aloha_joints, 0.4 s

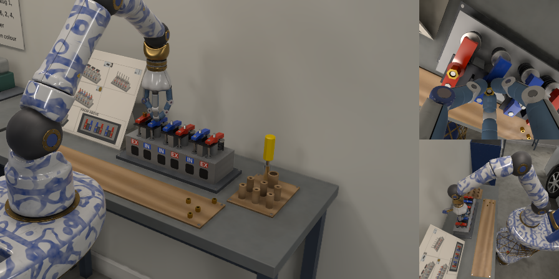R joints 1 35 12 89 -8 57 103, 568 66 144, 0 0 -100, 0 -100 0, 7, tips 0 -11 147, 11 5 147, -10 7 147. Torso joints 554. Base. Camera -567 -798 737, 78 46 -43, 52 -85 4
[0.021, 0.613, 0.213, 1.554, -0.146, 0.989, 1.802, 0.05, 0.000, -0.011, 0.147, 0.011, 0.005, 0.147, -0.010, 0.007, 0.147, 0.554, 0.000, 0.000, 0.000]

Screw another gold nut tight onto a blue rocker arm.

[-0.003, 0.610, 0.178, 1.555, -0.122, 0.986, 1.924, 0.00, 0.000, 0.002, 0.140, -0.007, -0.002, 0.136, 0.004, -0.005, 0.137, 0.554, 0.000, 0.000, 0.000]
